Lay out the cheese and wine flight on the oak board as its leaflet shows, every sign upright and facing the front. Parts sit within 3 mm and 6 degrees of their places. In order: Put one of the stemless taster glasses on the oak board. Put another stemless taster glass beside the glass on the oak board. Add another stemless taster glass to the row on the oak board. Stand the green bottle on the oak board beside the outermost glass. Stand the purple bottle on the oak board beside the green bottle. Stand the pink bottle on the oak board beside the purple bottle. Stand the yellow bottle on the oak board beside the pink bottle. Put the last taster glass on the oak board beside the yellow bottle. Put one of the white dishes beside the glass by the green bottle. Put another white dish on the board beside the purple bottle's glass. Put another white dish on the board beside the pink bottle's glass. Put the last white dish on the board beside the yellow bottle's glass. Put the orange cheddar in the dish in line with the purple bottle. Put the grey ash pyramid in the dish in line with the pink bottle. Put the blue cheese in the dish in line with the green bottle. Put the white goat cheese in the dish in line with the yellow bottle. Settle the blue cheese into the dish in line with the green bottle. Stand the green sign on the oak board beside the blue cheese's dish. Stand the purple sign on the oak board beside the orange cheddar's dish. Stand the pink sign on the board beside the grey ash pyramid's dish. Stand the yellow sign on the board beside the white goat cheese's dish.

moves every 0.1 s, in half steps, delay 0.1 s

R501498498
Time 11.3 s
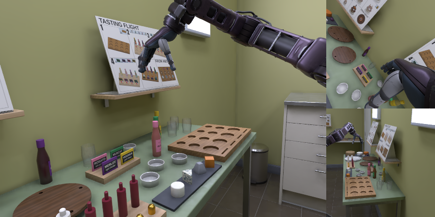C510 R495501403500600500405500530081t513490603i518589604m503589605r489590602l476588586e571472434

R503490503496502502500
R504478511492506504500e519486503
R504476529485514506500e533480507
R508486549481522507500e544484513
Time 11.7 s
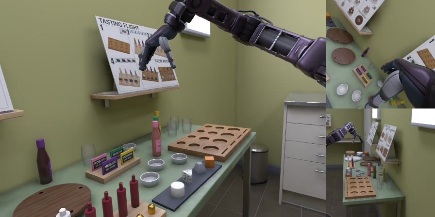C510 R495498406498600495406500534081t513490603i518589604m503589605r489590602l476588586e574470435

R511504564479530509500e549502523
R512520573480534512500e545520530
R511532577482536511500e542532533
R511538577482536511500
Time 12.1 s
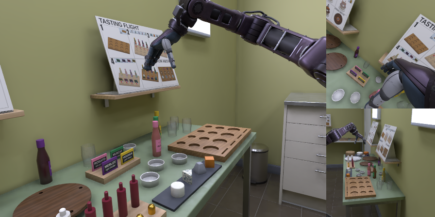C510 R497501420489598482416500554081t513490603i518589604m503589605r489590602l476588586e583473440

R512542576485536511500
R513544577487536512500
R513546577487536512500
R513548577487536515500
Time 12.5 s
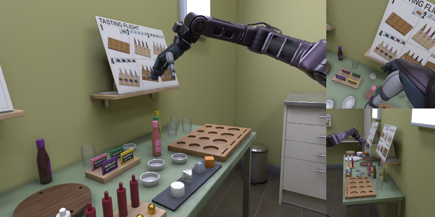C510 R498509435476594477431500572081t513490603i518589604m503589605r489590602l476588586e590481446

R512548576489536517500
R512548576490536515500e534534516
R512548576491536516500e529530512
R512548576491536516500
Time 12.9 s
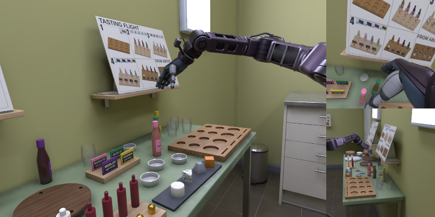C510 R500519451460589477451500587081t513490603i518589604m503590605r489590602l476588586e597488449

R512548576492536519500
R512546576494536519500
R513546574494536519500
R512546573496536517500
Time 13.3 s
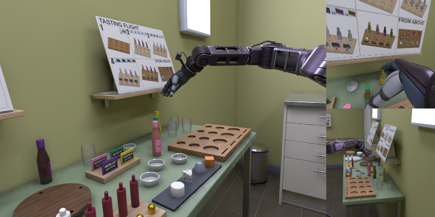C510 R502529468443581486476500597081t513490603i518589604m503590605r489590602l476588586e601495451

R513546574497538519500
R512546573499538520500
R510546574500536521500e496518502
R510548574500536521500e489516501
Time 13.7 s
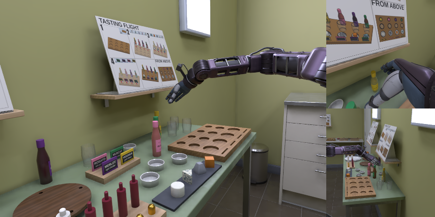C510 R504537482432573498498500600081t513490603i518589604m503590605r489590602l476588586e601499451

R512552573502536520500e482516500
R511558570503536521500
R508566567505534522500
R508574562506532524500
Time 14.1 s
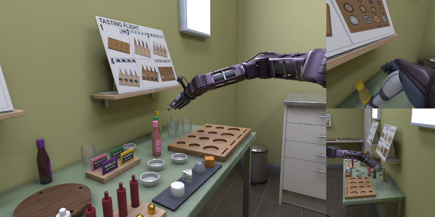C510 R506548497424563516521500598081t513490603i518589604m503590605r489590602l476588586e597504451

R507574545506524521500
R505564525506514515500e484556494
R504542508504506508500e495548496
R504520501502504504500e496526499
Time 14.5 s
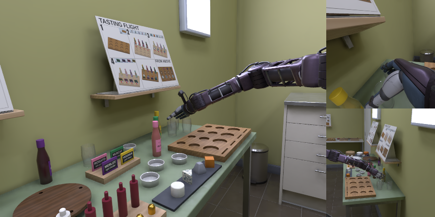C510 R506561504420554527532500595081t513490603i518589604m503590605r489590602l476588586e593513450

R501502498
hold
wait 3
R501498496
R501496496
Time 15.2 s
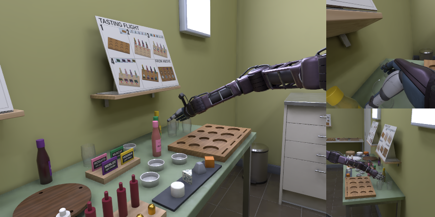C510 R506561504420553528533500594081t513490603i518589604m503590605r489590602l476588586e592514450

hold
hold
hold
hold
Re506516500
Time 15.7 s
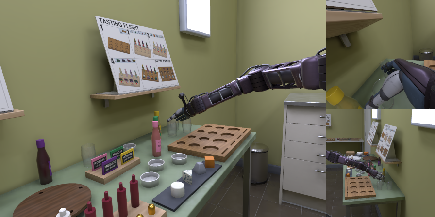C510 R506561504420553528533500594081t513490603i518589604m503590605r489590602l476588586e593514450

Re508530499
Re513536498
Re514534496
Re508532496
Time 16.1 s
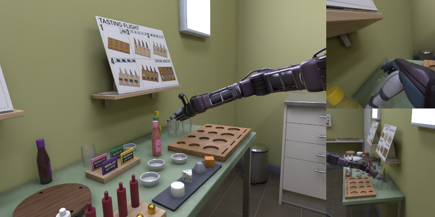C510 R506561504420553528533500594081t513490603i518589604m503590605r489590602l476588586e595520450

R500498497e508536494
Re506538492
Re508540491
Re506540490
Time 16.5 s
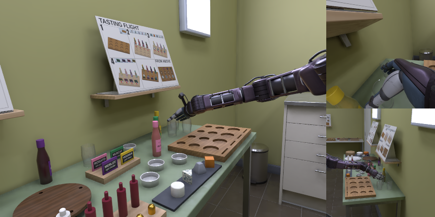C510 R506561504420553528533500594081t513490603i518589604m503590605r489590602l476588586e596527449

Re503544487
Re502544486
Re499546483
Re497548479
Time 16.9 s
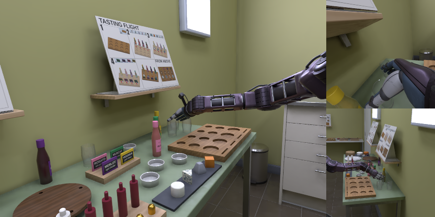C510 R506561504420553528533500594081t513490603i518589604m503590605r489590602l476588586e597535446

Re492552475
Re488554471
Re483554467
Re479554463
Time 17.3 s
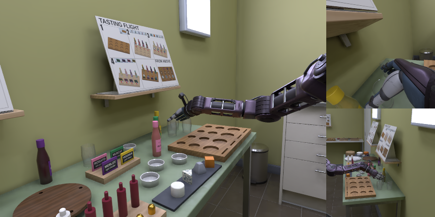C510 R506561504420554528533500595081t513490603i518589604m503590605r489590602l476588586e595545441

Re473552461
Re468548457
Re461544454
R501500498e464536459
